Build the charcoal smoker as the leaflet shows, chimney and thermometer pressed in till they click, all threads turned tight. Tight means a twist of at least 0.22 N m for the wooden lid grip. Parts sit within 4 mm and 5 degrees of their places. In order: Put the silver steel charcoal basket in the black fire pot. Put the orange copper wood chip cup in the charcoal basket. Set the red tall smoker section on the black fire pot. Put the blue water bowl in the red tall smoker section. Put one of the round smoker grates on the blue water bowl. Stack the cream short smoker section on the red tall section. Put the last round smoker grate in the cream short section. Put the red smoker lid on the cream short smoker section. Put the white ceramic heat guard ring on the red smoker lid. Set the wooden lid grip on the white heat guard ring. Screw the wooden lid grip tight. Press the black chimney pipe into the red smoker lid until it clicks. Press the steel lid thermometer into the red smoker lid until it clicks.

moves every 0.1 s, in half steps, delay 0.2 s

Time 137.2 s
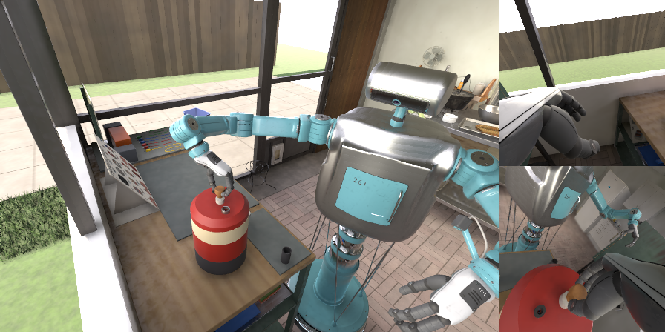C533 R483626407500600500590500456025t515526624i521566625m503565625e497595470 L581618315459584536566500575050t515486624i521421625m504421626e678616334

Rt503527491i499482494m501492497
Rt503524493i499484495m501493498
R500502500500502500500t503528491i499481494m501492497
R500504500500536500500t504530489i499480492m501491496
R500506500500580500500i499480493
R500506500500606500500t503529490i499481493m500492497
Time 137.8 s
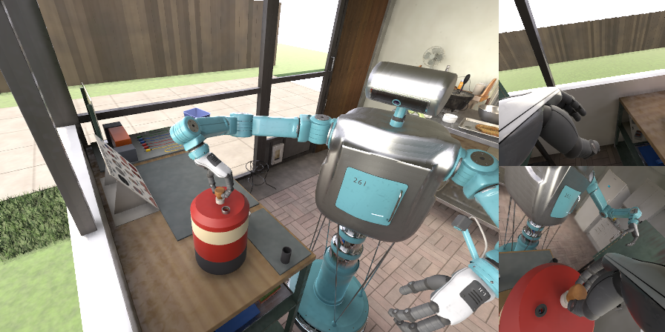C533 R483626407501600500590499456025t515525624i521566625m504565625e497595470 L581619315459584536566500575050t515486624i521421625m504421626e678616334

R500506498500612500500
R500506498500612498500
R500506498500610498500t504527491i499483494m501493497
R498506498500608500500t504526491
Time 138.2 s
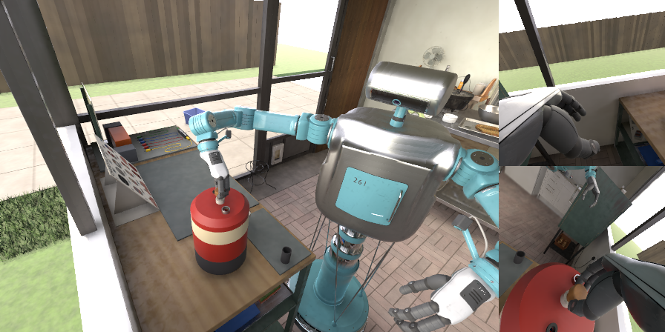C533 R483627407500600500533500406025t514526624i522565625m504565624e500595488 L581618315459584536566500575050t515486624i521421625m504421626e678616334

R498506498500606500500
R500506498500608500500t505525492i498484495m500493498
R500506500500612500500t505526492
R498506500500614500500t505527491i498483494e481500451
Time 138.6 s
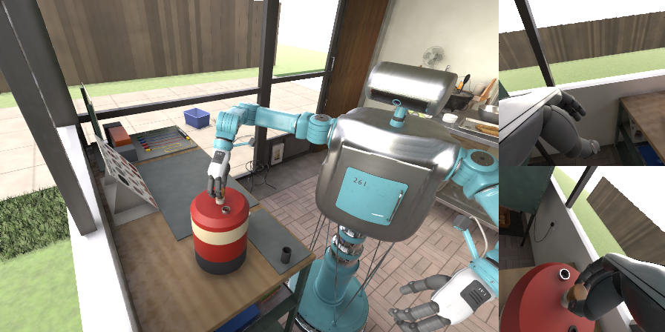C533 R483627406501600501467501406025t514525624i522565625m504565624e503594498 L581618315459584536566500575050t515486624i521421625m504421626e678616334

R498506500500612500500
R498506500500584500500
R498506500502542502500
Rt505526492
